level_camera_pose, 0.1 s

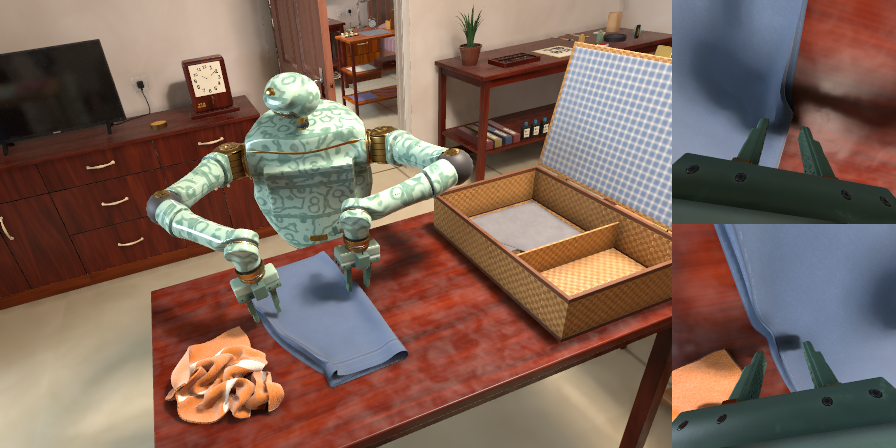R -260 783 912, 10 99 3, 90 -10 42, 49. L -23 786 999, -6 100 -3, 93 7 37, 40. Base. Camera 1596, -5 51 86, 99 10 0
R435696478510599503590490542049 L494697500494600497593507537040 B500500500

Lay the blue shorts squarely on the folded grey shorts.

R435697478510599503590490543050 L494698499
